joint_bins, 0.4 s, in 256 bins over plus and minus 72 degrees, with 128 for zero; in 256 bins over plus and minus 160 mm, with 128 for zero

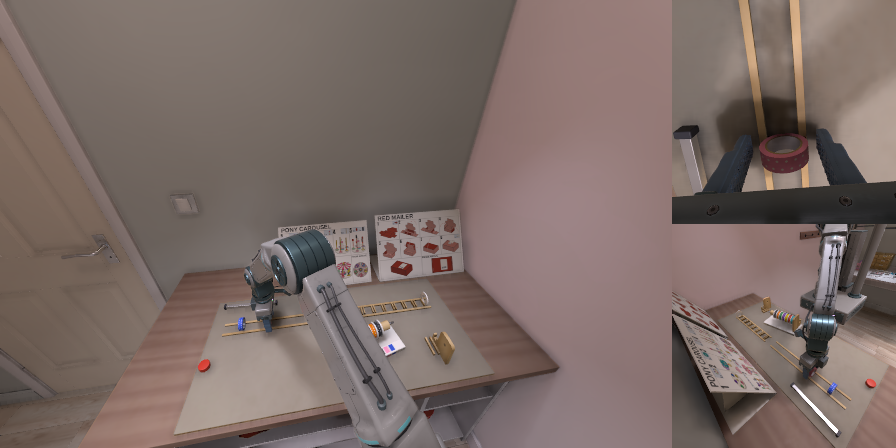R joints -25 48 4 87 -5 45 -57, 573 274 34, 0 0 -100, -100 2 0, 59. Torso joints 543. Base. Camera 13 134 739, 85 -16 -50, -18 -98 0

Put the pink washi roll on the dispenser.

128 128 128 128 128 128 128 96 128 128 128 128
